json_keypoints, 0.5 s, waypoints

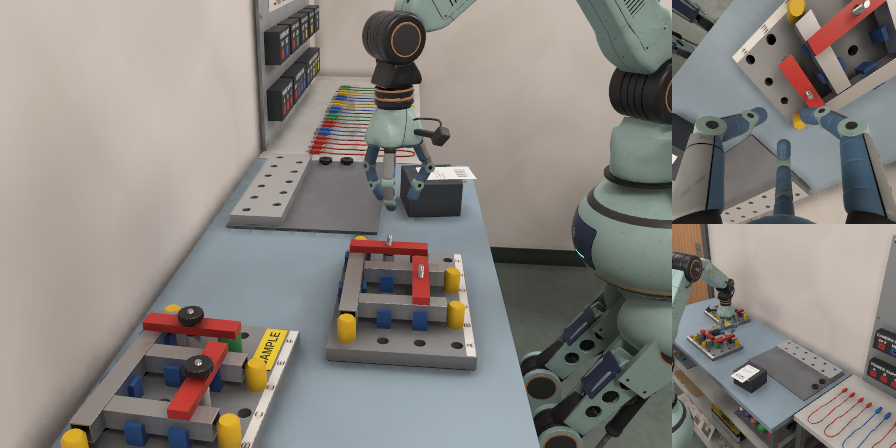R 441 260 990, -4 0 -100, 93 37 -4, 43, tips 0 -30 146, 25 15 146, -26 14 146. Base. Camera 425 1221 1370, 11 -91 -41, -99 -12 0
{"arm": {"points": [446.3, 259.1, 1110.1, 411.7, 247.7, 991.5, 470.4, 271.4, 989.0], "thumb": [0.0, -30.3, 146.2], "index": [25.2, 15.0, 146.2], "middle": [-25.6, 14.4, 146.5]}, "base": [0.0, 0.0, 0.000]}

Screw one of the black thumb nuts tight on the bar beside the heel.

{"arm": {"points": [495.0, 63.9, 1112.8, 471.0, 40.1, 993.4, 511.6, 88.8, 992.3], "thumb": [0.0, -30.9, 146.6], "index": [24.9, 15.6, 145.5], "middle": [-25.0, 14.6, 145.9]}, "base": [0.0, 0.2, 0.000]}
